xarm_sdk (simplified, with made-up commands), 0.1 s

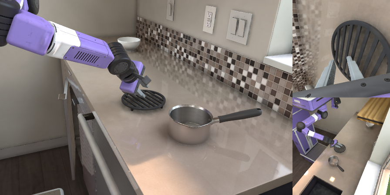R 705 -170 47, 56 48 -68, -51 -45 -74, 31. Camera 342 -1012 452, 37 82 -43, 92 -39 4
arm.set_servo_cartesian([704.7, -170.0, 46.7, -132.5, -0.3, -49.1])
arm.set_gripper_position(243)

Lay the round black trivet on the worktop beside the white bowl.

arm.set_servo_cartesian([682.9, -193.9, 39.6, -130.3, -0.2, -47.1])
arm.set_gripper_position(263)
